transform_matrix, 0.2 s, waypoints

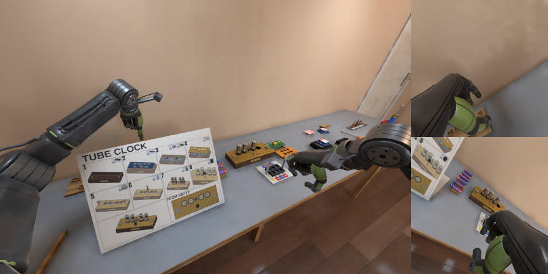R 479 -194 978, -1 -1 -100, 86 51 -1, 17, tips 17 24 106, 17 70 108, 6 44 74, -10 41 66, -22 39 60. L 585 407 1010, -2 -1 -100, -80 -60 3, 25, tips 16 -20 125, 15 -75 125, 6 -43 74, -10 -40 66, -22 -40 59. Base. Camera 109 22 1327, 84 18 -52, 21 -98 0
right matrix: -0.508 0.861 -0.009 0.479 0.861 0.508 -0.014 -0.194 -0.007 -0.015 -1.000 0.978; gripper: 0.017; thumb: 0.017 0.024 0.106; index: 0.017 0.070 0.108; middle: 0.006 0.044 0.074; ring: -0.010 0.041 0.066; little: -0.022 0.039 0.060
left matrix: 0.600 -0.800 -0.024 0.585 -0.800 -0.599 -0.010 0.407 -0.007 0.025 -1.000 1.010; gripper: 0.025; thumb: 0.016 -0.020 0.125; index: 0.015 -0.075 0.125; middle: 0.006 -0.043 0.074; ring: -0.010 -0.040 0.066; little: -0.022 -0.040 0.059
base: 0.000 0.000 0.000

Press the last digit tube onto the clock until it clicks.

right matrix: -0.500 0.866 -0.013 0.480 0.866 0.500 -0.011 -0.195 -0.003 -0.016 -1.000 0.977; thumb: 0.017 0.024 0.107; index: 0.016 0.071 0.108; middle: 0.006 0.044 0.073; little: -0.021 0.039 0.060
left matrix: 0.600 -0.800 -0.020 0.586 -0.800 -0.600 -0.005 0.406 -0.008 0.019 -1.000 1.010; thumb: 0.015 -0.019 0.124; little: -0.022 -0.039 0.059
base: -0.018 0.040 -0.002
